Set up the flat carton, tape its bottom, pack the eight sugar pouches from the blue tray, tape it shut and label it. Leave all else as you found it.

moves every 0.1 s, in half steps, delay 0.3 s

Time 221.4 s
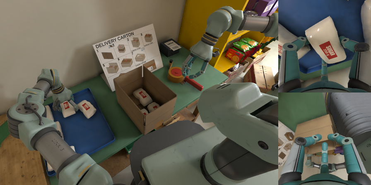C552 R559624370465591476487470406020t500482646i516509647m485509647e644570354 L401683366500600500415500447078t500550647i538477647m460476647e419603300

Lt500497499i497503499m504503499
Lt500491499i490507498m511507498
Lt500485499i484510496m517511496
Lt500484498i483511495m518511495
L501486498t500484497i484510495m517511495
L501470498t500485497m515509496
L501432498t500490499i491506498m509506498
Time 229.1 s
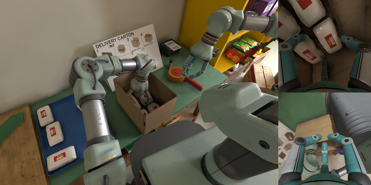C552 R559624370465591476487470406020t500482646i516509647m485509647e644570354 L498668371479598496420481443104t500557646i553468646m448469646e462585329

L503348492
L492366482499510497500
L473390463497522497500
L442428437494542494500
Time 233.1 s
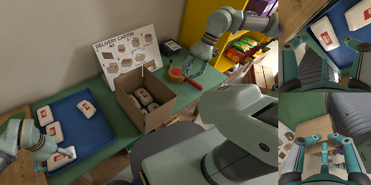C552 R559623370465591476487470406020t500482646i516509647m485509647e643570355 L415666292500600500452500588097t500557646i549472647m451472646e405604222

L499526491500504500500t500503500i503498500m497498500
L498552487500508500500
L498566489
L499560497
L500538513i501500500
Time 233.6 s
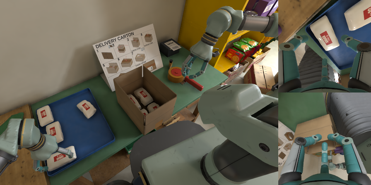C552 R559623370465591476487470406020t500482646i516509647m485509647e643570355 L415667292500600500453500588098t500557646i549471647m451472646e404604223

L502520524
L502506530
L503506529e492494535
L501518520
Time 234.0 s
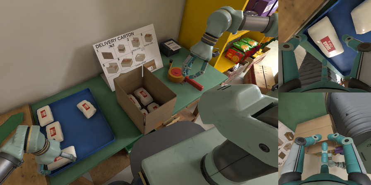C552 R559623370465591476487470405020t500482646i516509647m485509647e643570355 L415676291500600500455500589103t500559646i551470647m448470646e404606223

L501532509
L502530501m500500501
L501520498i498502500m500501501
Li497503500
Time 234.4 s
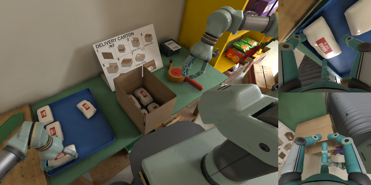C552 R559624370465591476487470406020t500482646i516509647m485509647e643570355 L415678296500600500455500589105t500559646i553469647m448470646e403605228

Li497504500
Li497504501m502502500
Li497504501m502502500
Lt500497500i494506501m503503500
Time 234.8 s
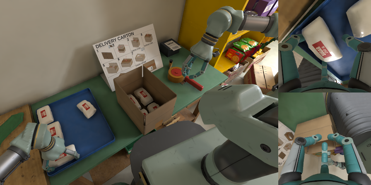C552 R559623370465591476487470405020t500482646i516509647m485509647e643570355 L415682296500600499455501589107t500559646i553468646m447469647e403605229

L500498500t500489500i488508501m510506500
L500496500m511506500
L499496497t500493500i500501501m511506500
L499496496t500496500m510506500
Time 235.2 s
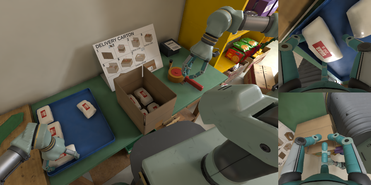C552 R559623370465591476487470406020t500482646i516509647m485509647e643570355 L415682296500600499455501589105t500559646i553469646m448470646e403605230

L500498494t500497500m508505500
L501498492t500496500m504503500
L499498491t500495500m504503500
L499498491m504503500
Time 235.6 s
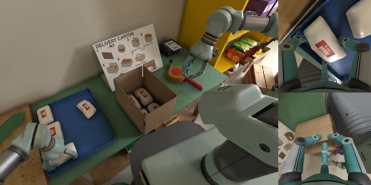C552 R559624370465591476487470406020t500482646i516509647m485509647e643570355 L415682296500600499455500589087t500549646i550470647m459476647e403605229

L499498491t500495500
L499498491t500495500m504503500
L501498492t500495500
L501498492t500495500
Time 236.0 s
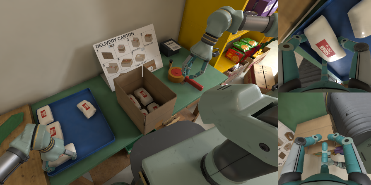C552 R559623370465591476487470406020t500482646i516509647m485509647e643570355 L415682295500600500455500590085t500546647i551470647m461477647e403606228

Lt500495499i494504500m507504498
Lt500489498i486508500m513508497
Lt500484496i480512498m519512494
L501498498t500484497i482511498m518512495
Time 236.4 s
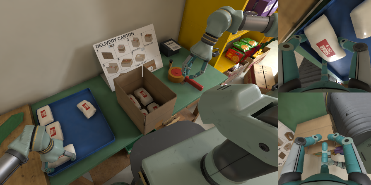C552 R559623370465591476487470406020t500482646i516509647m485509647e643570355 L415682294500600500455500589083t500545647i551470647m462477647e403606227

Lt500484496i485510497m517512495
Lt500486497i489507498
Lt500489498i494505499m509507498
Li494505499m508507498
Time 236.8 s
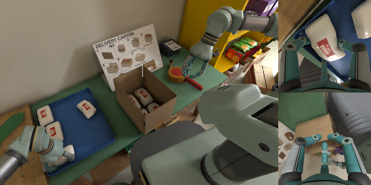C552 R559623370465591476487470406020t500482646i516509647m485509647e643570355 L415682294500600500455500589062t500538646i538477646m471481645e404606226

Lt500492499i496504500m506506499
L501488498t500494499i498502500m505505499
L501476498t500495499i500502500m503504499
L503444499t500495499i500502499m503504499
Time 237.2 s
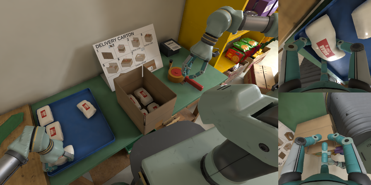C552 R559623370465591476487470406020t500482646i516509647m485509647e643570355 L415682294500600500455500589057t500535646i536477646m474482646e404606226

L502408501t500495499i501501499m502504499
L514382507500506500500t500495500i501501500
L533374516501512498500t500496499m502503499
L559384532501524496500i500502500
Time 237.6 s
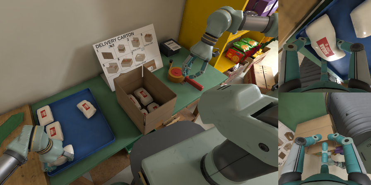C552 R559624370465591476487470406020t500482646i516509647m485509647e643570355 L414680294500600500455500590061t500536647i539476647m472481647e404606226

R503498499 L585398547504536495500i500502500m502503500
L604408560504546495500t500495499e496430590
L614416566504550495500m502504499
L618418568505550493500m502504499
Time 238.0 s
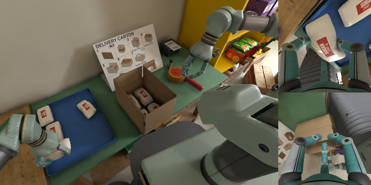C552 R559623369465591476487470405020t500482646i516509647m485509647e643570355 L418662296501600501460500592064t500537647i541475647m471480647e404603227

L620418568505550493500
L621418566505550493500
L620418568505552493500i500501500
L620420568505552493500
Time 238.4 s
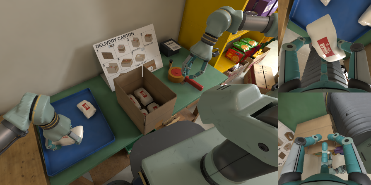C552 R559623370465591476487470406020t500482646i516509647m485509647e643570355 L434649306503600502484499599065t500537647i541475647m471480647e403592241

L620424568505552491500
L622430569505550491500t500496499e552440616
L624440570505550491500e560446617
L628452571506550494500
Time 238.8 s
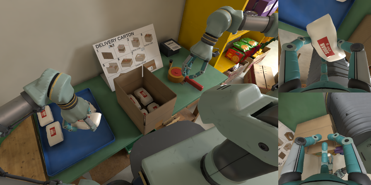C552 R559623370465591476487470406020t500482646i516509647m485509647e643570355 L452637317507600503511497599065t500537647i541475647m471480647e407581259

L629466574509550493500
L633480575509548493500
L633492575511548493500
L635498574511548493500
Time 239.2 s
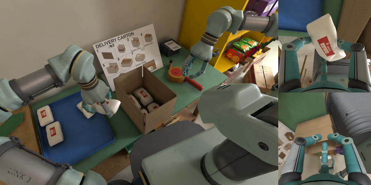C552 R559623370465591476487470406020t500482646i516509647m485509647e643570355 L471627328512599502537494593065t500538647i541475647m471480647e415572277

L635502574511550493500
L629502572511546493500
L619502566509542493500
L594502551508534494500
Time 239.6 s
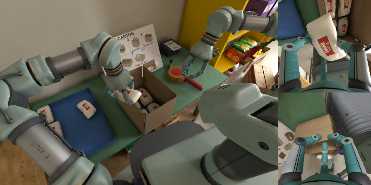C552 R559624370465591476487470406020t500482646i516509647m485509647e643570354 L492625341515599503560488579065t500538647i541475647m471480647e427569296

L568500535506524496500
L539498520505516498500
hold
hold
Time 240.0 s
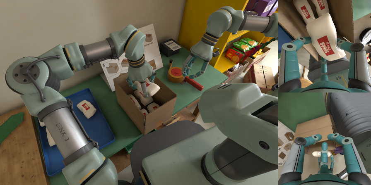C552 R559624370465591476487470406020t500482646i516509647m485509647e644570354 L511626352519598503576483563065t500538647i541475647m471480647e441570311

L501496498
hold
hold
hold
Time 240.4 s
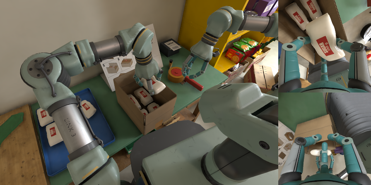C552 R559623370465591476487470406020t500482646i516509647m485509647e643570354 L516627355520598503580481557065t500538647i541475647m471480647e445571314

hold
L498496495
L496496494
hold
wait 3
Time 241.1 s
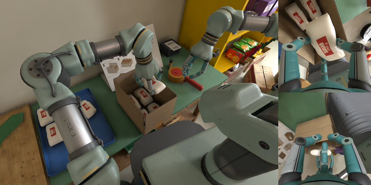C552 R559624370465591476487470406020t500482646i516509647m485509647e644570354 L516627355520598504580481557065t500538647i541475647m471480647e445571314

L505538493500498500500
L508582490
L514622486
L515634486501498498500
L516636485
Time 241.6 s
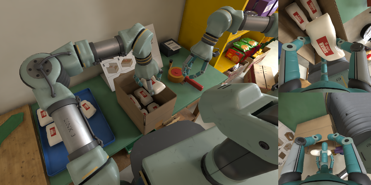C552 R559624370465591476487470406020t500482646i516509647m485509647e643570354 L516627355520598504580481557065t500538647i541475647m471480647e445571314

L517632483503498499500
L519618483502498501500
L520602486
L519580488
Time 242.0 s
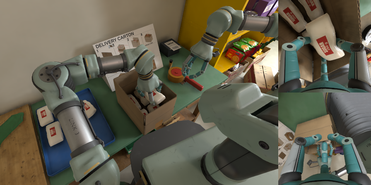C552 R559624370465591476487470406020t500482646i516509647m485509647e643570354 L518647353521598504579481558065t500538647i541475647m471480647e444583319

L516564491
L513544492
L508528494
L504514495
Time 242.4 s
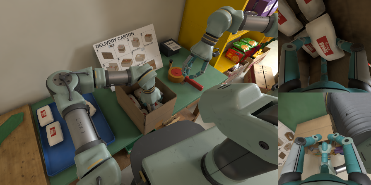C552 R559624370465591476487470406020t500482646i516509647m485509647e644570354 L521665351520598504579481559065t500538647i541475647m471480647e445594323

L501504496
hold
hold
hold
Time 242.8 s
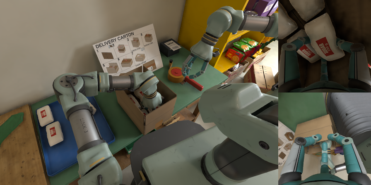C552 R559623370465591476487470406020t500482646i516509647m485509647e643570354 L523671351520598504579481559065t500537647i541475647m471480647e447598324

L501502498t500498500i501501500m499503500
Lt500507500i504499500m491498500
Lt500516500i507498500m484494500
L499498496t500516499i507498500m483493499
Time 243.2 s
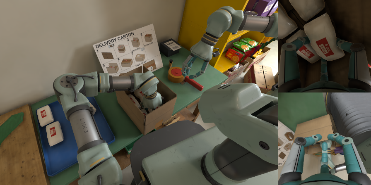C552 R559624370465591476487470406020t500482646i516509647m485509647e643570354 L523671351520598504579481559065t500537647i541475647m471480647e447598324

L500494494t500513499i506498500m483493499
L500488494t500506499i504499500m486494498
L495476496t500501500i501500500m489496498
L491460497m490496498
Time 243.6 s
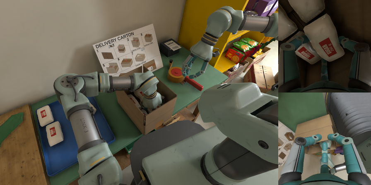C552 R559624370465591476487470406020t500482646i516509647m485509647e643570354 L523672351520598504579481558085t500552647i546473647m460476647e447598324

L483434500m491497498
L478410503m492498499
L476384506
L475364510m499501500
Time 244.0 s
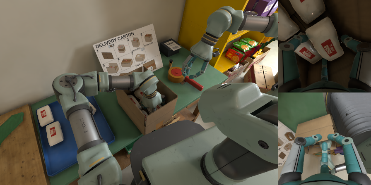C552 R559624370465591476487470406020t500482646i516509647m485509647e644570354 L522669351520598505579481558098t500556647i549472647m451471646e446595323

L477350511m505502501
L477348511m507502501
L464362506
L442388503497498501500
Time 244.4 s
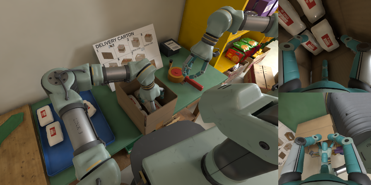C552 R559623370465591476487470406020t500482646i516509647m485509647e644570354 L519651352520598505579481558101t500556647i549472647m445470645e444584319

L406426496497496503500
L376460490498494506500m501501500
L355484484497494508500
L345496481497494509500e426492423
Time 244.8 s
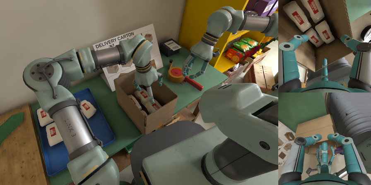C552 R559624370465591476487470406020t500482646i516509647m485509647e643570354 L514633354520598505579481559097t500556647i549472647m451471646e443574314

L345498481497494509500
L345500483497494509500
L346504485497494508500
L346512490497494509500
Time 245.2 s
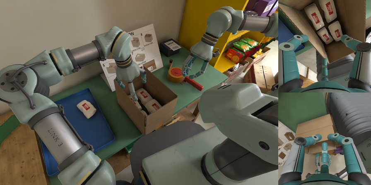C552 R559623370465591476487470406020t500482646i516509647m485509647e643570355 L494628352517598504577484561097t500556647i549472647m451472646e432572303

L352522498499492510500
L357536508498492512500
L364550519498492512500
L367564527498492512500
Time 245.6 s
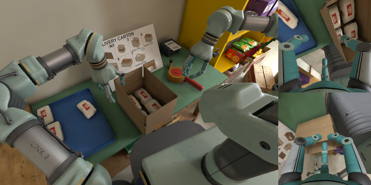C552 R559624370465591476487470406020t500482646i516509647m485509647e644570355 L470629350513599502576489564097t500556647i549472647m452472646e422572291

L371572535498492512500
L375578536498490512500
L388588534498492512500
L405596528499492510500
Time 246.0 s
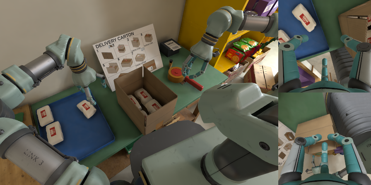C552 R559623370465591476487470406020t500482646i516509647m485509647e644570355 L448636352507600501574494567097t500556647i549472647m452472646e417576286

L436604518
L463606508
L485588501
L496566499
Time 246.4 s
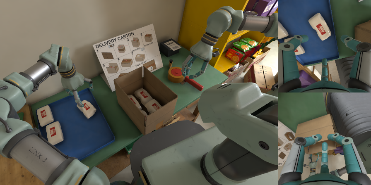C552 R559623370465591476487470406020t500482646i516509647m485509647e644570355 L430649358502600500571499571097t500556647i549472647m452472646e416583289

L501536498
hold
hold
hold
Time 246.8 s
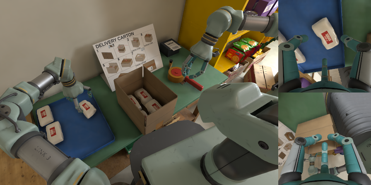C552 R559623370465591476487470406020t500482646i516509647m485509647e644570354 L425664359500600500570500572097t500556647i549472647m452472646e415591290

hold
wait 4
L499524496t500504500i503498500m496498500
L496550494
L496568492500502500500t500503500m497498500
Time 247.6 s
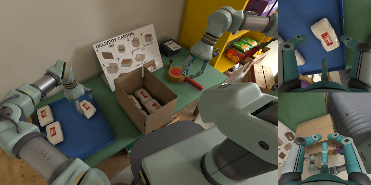C552 R559623370465591476487470406020t500482646i516509647m485509647e644570354 L425666359500600500570500571097t500556647i549472647m452472646e415593291

L496568494
L499562497
L499556497
L501538498
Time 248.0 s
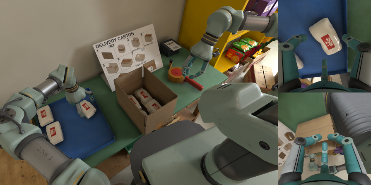C552 R559623370465591476487470406020t500482646i516509647m485509647e644570354 L425674359500600500570500571104t500560647i552470647m448470646e414596291

hold
L501506498
hold
hold
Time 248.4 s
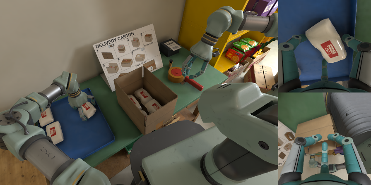C552 R559623370465591476487470406020t500482646i516509647m485509647e644570354 L425682359500600500571500571104t500560647i552470647m448470646e414601292

hold
Lt500494500i497502500m504502500
Lt500486500i490506500m511506500
Li490506500m511506500
Li490506500m511506500
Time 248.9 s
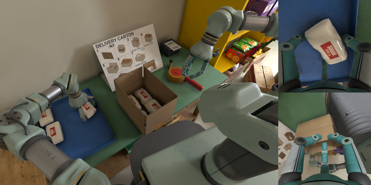C552 R559623370465591476487470406020t500482646i516509647m485509647e644570354 L425683359500600500571500571104t500560647i552470647m448470646e414602292

Li490506500m509506500
Lt500505500m504503500
Lt500507500i496503500m504503500
Li496503500m504503500
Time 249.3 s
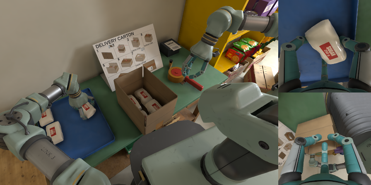C552 R559623370465591476487470406020t500482646i516509647m485509647e644570354 L425683359500600500571500571083t500550647i543475647m458475647e414602292

Li496503500
Lm504503500
Lt500498499i498501499m501501499
Lt500492500i492505498m508505499
Lt500486499i486509496m515509497
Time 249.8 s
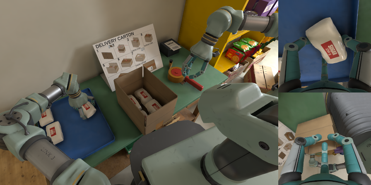C552 R559623370465591476487470406020t500482646i516509647m485509647e644570354 L424683358500600500571500571080t500557647i537479647m461477647e414602292

Lt500483499i482511495m519512495
L501494498t500484498i484510495m518511495
L501484498t500484498i485509495m515510495
L501468498t500485498i487509496m513509496
L501434498t500489499i491507498m508506498
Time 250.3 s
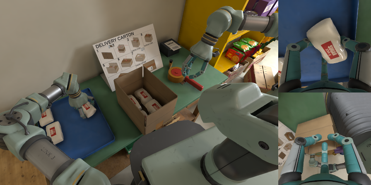C552 R559623370465591476487470406020t500482646i516509647m485509647e644570354 L425683359500600500571500571062t500549646i528483645m470481646e414602292

L503400497t500492499i494505499m505504499
L515372493499500502500t500494499i496504499m503503500
L533364486497502501500t500495499i497503499m502503500
L556368480495504502500t500496500i498503500m501502500
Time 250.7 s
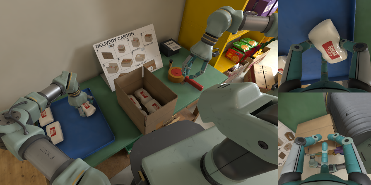C552 R559623370465591476487470406020t500482646i516509647m485509647e644570354 L424680359500600500571500571050t500543646i523485645m476485645e414600291

L576374472492506504500t500496500i498503500
L590378468490508505500i498503499m501502499
L598380465490508505500t500496500i498503499
L600384464490508505500m501502500
